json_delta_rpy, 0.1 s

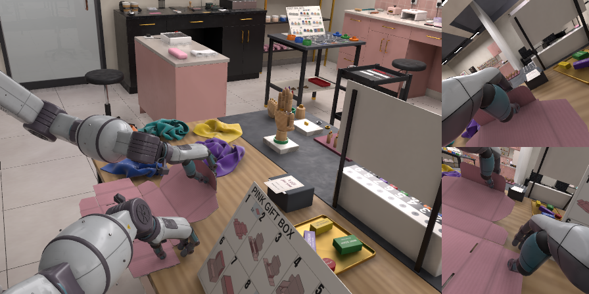R 531 -208 25, 7 27 -96, 100 -3 7, 35, tips 21 30 153, 30 86 154, 6 86 154. L 718 -32 121, 44 4 -90, -89 -8 -44, 0, tips 21 -52 150, 30 -69 153, 5 -72 153. Base. Camera 223 -1066 794, 42 80 -44, 89 -45 3

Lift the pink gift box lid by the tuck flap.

{"right": {"grip": 0.34}, "left": {"position": {"x": -9.2, "y": -0.3, "z": 13.1}, "rotation": {"roll": 0.0, "pitch": -1.6, "yaw": 0.0}, "middle": {"middle_x": 0.2, "middle_y": 1.8, "middle_z": 0.4}}}
